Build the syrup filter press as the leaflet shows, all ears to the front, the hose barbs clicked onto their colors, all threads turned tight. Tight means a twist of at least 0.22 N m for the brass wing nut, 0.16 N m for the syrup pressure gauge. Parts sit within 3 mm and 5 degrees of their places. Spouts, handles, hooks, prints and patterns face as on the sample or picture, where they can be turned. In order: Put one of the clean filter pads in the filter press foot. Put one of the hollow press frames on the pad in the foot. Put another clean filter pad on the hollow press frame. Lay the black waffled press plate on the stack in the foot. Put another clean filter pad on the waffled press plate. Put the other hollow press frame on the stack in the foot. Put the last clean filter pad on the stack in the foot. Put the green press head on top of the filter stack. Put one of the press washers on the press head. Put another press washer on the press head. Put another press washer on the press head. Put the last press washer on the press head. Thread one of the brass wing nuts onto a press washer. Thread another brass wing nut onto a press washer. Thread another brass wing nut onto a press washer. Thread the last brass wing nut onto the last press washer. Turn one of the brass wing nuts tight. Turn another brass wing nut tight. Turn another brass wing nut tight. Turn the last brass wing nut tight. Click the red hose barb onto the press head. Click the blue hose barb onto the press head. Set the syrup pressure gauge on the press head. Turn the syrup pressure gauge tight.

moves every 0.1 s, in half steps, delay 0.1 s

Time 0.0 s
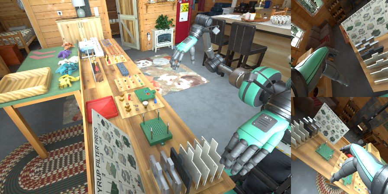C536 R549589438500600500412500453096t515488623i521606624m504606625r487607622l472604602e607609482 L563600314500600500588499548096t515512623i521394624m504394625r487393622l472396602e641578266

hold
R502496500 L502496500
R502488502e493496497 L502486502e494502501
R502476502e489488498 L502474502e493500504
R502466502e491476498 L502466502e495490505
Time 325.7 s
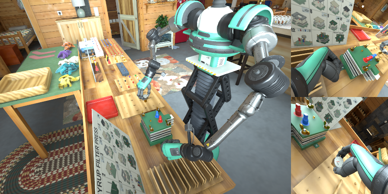C536 R495651459500600500425500434035t515520624i524570625m506569626r490542556l478542551e514584559 L523661374498556583597482515000t521456580i517453624m507456574r490460566l478462560e598571360

R515434402
R516446396e473516404
R515460392498500500500e477514396
R515476390e488514392
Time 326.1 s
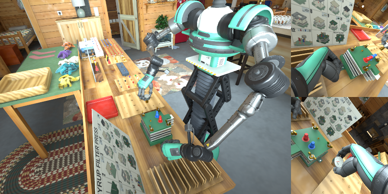C536 R498640437500600500425500434035t515520624i524570625m506569625r489543556l478542551e508588539 L522661373498556583597482515000t521456580i517453624m507456574r490460566l478462560e598571360

R517492390e500514389
R514500397e508510398
R513506409e511508412
R509514430e514506431
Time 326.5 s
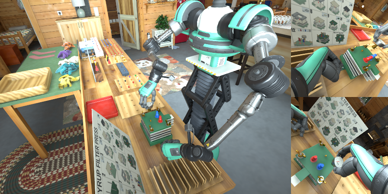C536 R502639415500600500425500434035t515520624i524570625m506569625r489543556l478542551e509590517 L522661373498556583597482515000t521456580i517453624m507456574r490460566l478462560e598571360

R506524454
R502520473
R502512491
hold
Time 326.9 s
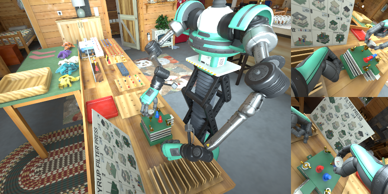C536 R503643407500600500425500434035t515520624i524570625m506569625r489543556l478542551e512591510 L523661373498556583597482515000t521456580i517453624m507456574r490460566l478462560e598571360

hold
hold
hold
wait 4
R498502498502500500500
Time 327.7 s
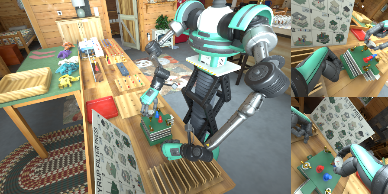C536 R503643408500600499425500434035t515520624i524570625m506569625r489543556l478542551e512591510 L523661373498556583597482515000t521456580i517453624m507456574r490460566l478462560e598571360

R497508497504498499500
R499510494504498499500
R499508496504500499500
R500506498504500499500
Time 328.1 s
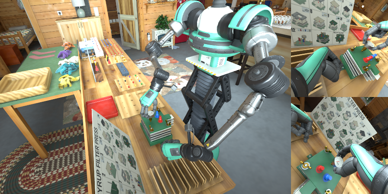C536 R502645407501600502425502434035t515520624i524570625m506569625r489543556l478542551e512591508 L522661373498556583597482515000t521456580i517453624m507456574r490460566l478462560e598571360

R500508500
R500508500
R500508500
R500506500
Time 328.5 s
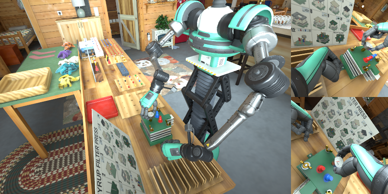C536 R502647407501600503425503434035t515520624i524570625m506569625r489543556l478542551e513592507 L523661373498556583597482515000t521456580i517453624m507456574r490460566l478462560e598571360

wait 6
Rt501511498i500496499m500494498
Rt499500500i500499500m500499500
Rt500499500i500501500m500501500
Rt500499500i500502500m500502500
Rt500499500i500503500m500502500
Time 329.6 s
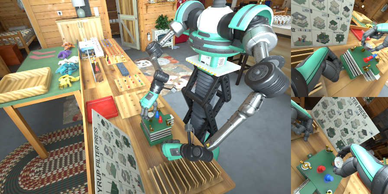C536 R502648407501600503425503434039t515517625i524571625m506571625r489543556l478542551e513592507 L523661373498556583597482515000t521456580i517453624m507456574r490460566l478462560e598571360

Rt500498500i500503500m500503500
Rt500494500i500507500m500508500r500499504l501498502
Rt500496500l500499503
Rt500499500i500505500r500498507l501498505
Rr500500504l500500504
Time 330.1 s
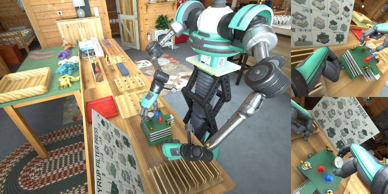C536 R502648407501600503425503434051t515512625i524578625m506579626r490542560l478541554e513592507 L523661373498556583597482515000t521456580i517453624m507456574r490460566l478462560e598571360

Rr500501503l500500502
Rt500501500r500500502l500500502
R500488502
R498468502498500500500
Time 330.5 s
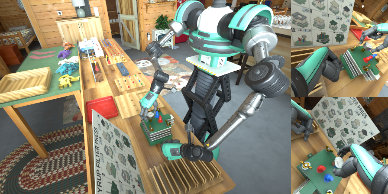C536 R502647407501600503425503434050t515514625i524579625m506579626r490542564l478540557e513592507 L523661373498556583597482515000t521456580i517453624m507456574r490460566l478462560e598571360

R495462507492498508500r500499501l501500501
R490472519480494519500
R486482528471492527500r500499501
R485490532470492529500r500500501l500499501e496510575
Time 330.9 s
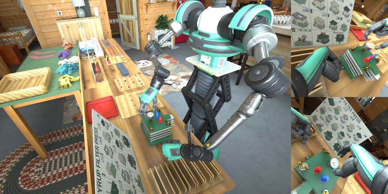C536 R500641409491599493428489432050t515514625i524579625m506579626r490540565l479540559e511592517 L523661373498556583597482515000t521456580i517453624m507456574r490460566l478462560e598571360

R488494527473492526500e500508566
R492498520478494521500e505508550
R494500511487496513500
hold
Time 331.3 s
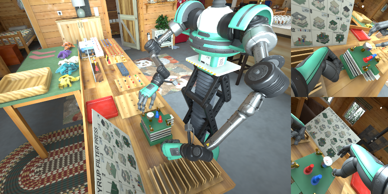C536 R497639414475593474435464433050t515514625i524579625m506579626r490540566l478539559e511593528 L523661374498556583597482515000t521456580i517453624m507456574r490460566l478462560e598571360

R500500500498498500500
hold
hold
Rt505502500i500504500m500501500
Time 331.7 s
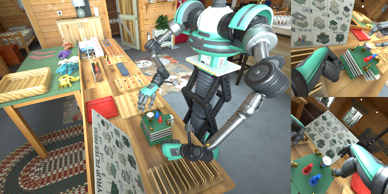C536 R497639414474593472436462433050t515514625i524579625m506579626r490540566l478539559e511594528 L523661373498556583597482515000t521456580i517453624m507456574r490460566l478462560e598571360

Rt530518498i501519498m500511501r500499505l501500501
Rt550540486i502540491m500535500r499509534l500500514
Rt547560468i502553476m499556489r494551554l492523541
Rt518567456i501541475m498557477r493595531l481564537
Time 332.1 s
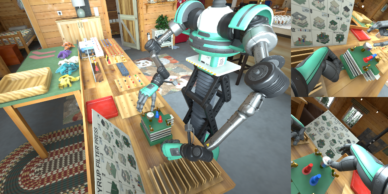C536 R497639414474593472436462433052t565550612i526620616m506615626r489551604l479540579e511594528 L523661373498556583597482515000t521456580i517453624m507456574r490460566l478462560e598571360

Rt489554462i501521483m498537477r494588500l481581508
Rt485529479i501509492m499517486
Rt491509494i499500501m500504496l498523486
Rt499493506i494480517m499483512r501494504l500503497
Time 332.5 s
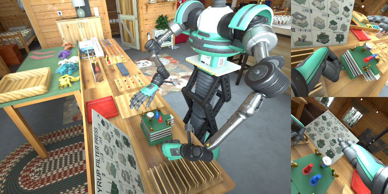C536 R497639414474593472436462433030t559602575i527642599m504652603r483638604l460620588e511594528 L523661373498556583597482515000t521456580i517453624m507456574r490460566l478462560e598571360

Rt494478513i490448529m499429520r502457516l503479513
Rt484465512i492420522m501400488r505415497l510442512
Rt471457501i497431509m503418459r506417460l516424482
Rt472464493i500461499m503463457r506451451l513445459
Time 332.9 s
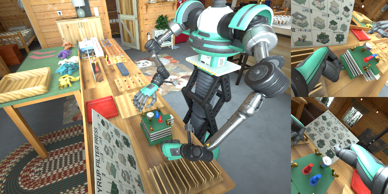C536 R497639414474593472436462433000t542569588i516566628m505551599r488553602l468560599e511594528 L523661373498556583597482515000t521456580i517453624m507456574r490460566l478462560e598571360

Rt482477494r502487469l510479462
Rt492491497i500497499m500498493
Rt497497499i500496499m500500495r500500494l501500495
R500508502500502500500t498498499i500496499r500500495
